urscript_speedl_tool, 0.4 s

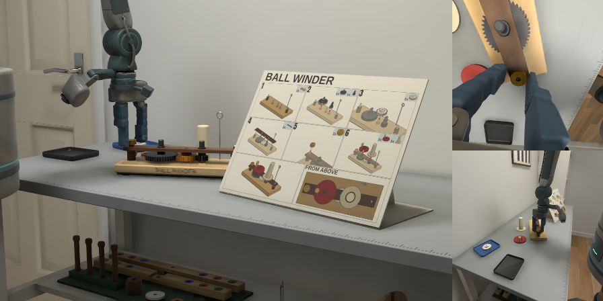R -256 287 1753, 0 100 0, -70 0 -72, 39. Base. Camera 367, 0 18 98, 100 1 0

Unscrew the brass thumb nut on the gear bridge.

speedl(in_tool([-0.031, -0.016, 0.000, 0.01, -0.01, 2.22]), a=5)
rq_move(143)
set_base([0.000, 0.000, 0.000])
